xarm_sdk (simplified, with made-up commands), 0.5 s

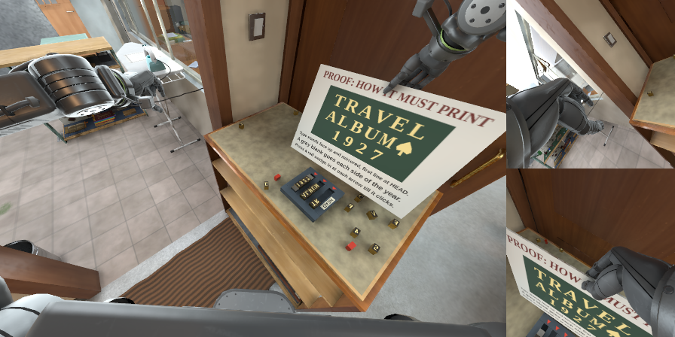R 571 -320 344, 14 36 -92, 72 -68 -16, 0, tips 13 31 103, 17 41 105, 3 39 104, -10 39 102, -23 40 92. L 540 264 316, 47 0 -88, -88 0 -47, 20, tips 12 -17 105, 12 -61 106, 5 -37 62, -8 -34 55, -18 -33 50. Base. Camera 128 1 539, 65 3 -76, 5 -100 0
right.set_servo_cartesian([570.6, -320.2, 344.2, -170.2, -20.8, 43.1])
right.set_gripper_position(0)
right.move_thumb(13.2, 31.1, 102.7)
right.move_index(17.5, 40.6, 105.0)
right.move_middle(3.3, 39.5, 103.6)
right.move_ring(-10.3, 39.1, 102.3)
right.move_little(-22.8, 39.5, 91.6)
left.set_servo_cartesian([539.5, 264.2, 316.2, -151.7, -0.3, -90.0])
left.set_gripper_position(206)
left.move_thumb(12.3, -17.0, 105.0)
left.move_index(12.5, -61.4, 105.5)
left.move_middle(5.4, -36.7, 62.1)
left.move_ring(-8.2, -33.8, 55.3)
left.move_little(-17.9, -32.9, 50.0)
base.move(0.0, 0.0, 0.0)

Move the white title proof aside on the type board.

right.set_servo_cartesian([572.6, -318.2, 344.6, -170.1, -20.7, 43.1])
right.move_thumb(17.7, 66.6, 79.5)
right.move_index(14.3, 15.2, 88.9)
right.move_middle(4.9, 27.4, 95.5)
right.move_ring(-10.1, 37.8, 101.7)
right.move_little(-22.7, 39.5, 91.6)
left.set_servo_cartesian([541.6, 266.3, 314.7, -151.7, -0.4, -90.0])
left.set_gripper_position(202)
left.move_thumb(12.4, -17.1, 105.0)
left.move_index(12.4, -61.3, 105.5)
left.move_middle(5.4, -36.8, 62.3)
left.move_ring(-8.3, -33.9, 54.7)
left.move_little(-17.8, -33.1, 50.1)
base.move(-26.2, -21.7, 0.0)
